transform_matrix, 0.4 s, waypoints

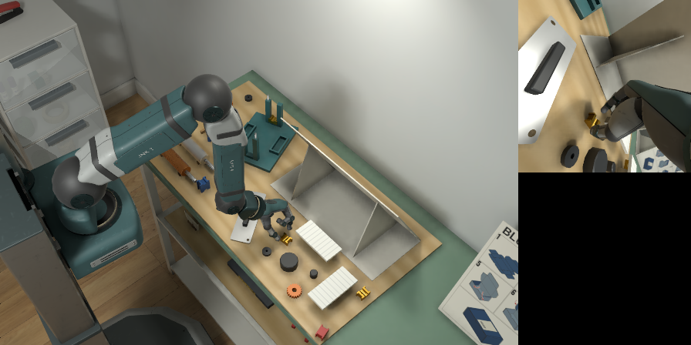R 495 -146 45, 9 -42 -90, 98 22 0, 19, tips 15 23 125, 15 70 126, 6 44 74. Base. Camera -35 -896 1467, 32 53 -78, 84 -55 -2
matrix: -0.197 0.976 0.093 0.495 0.879 0.218 -0.423 -0.146 -0.433 -0.002 -0.901 0.045; gripper: 0.019; thumb: 0.015 0.023 0.125; index: 0.015 0.070 0.126; middle: 0.006 0.044 0.074
base: 0.000 0.000 0.000

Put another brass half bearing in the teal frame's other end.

matrix: -0.189 0.978 0.089 0.495 0.881 0.209 -0.424 -0.151 -0.433 -0.002 -0.901 0.023
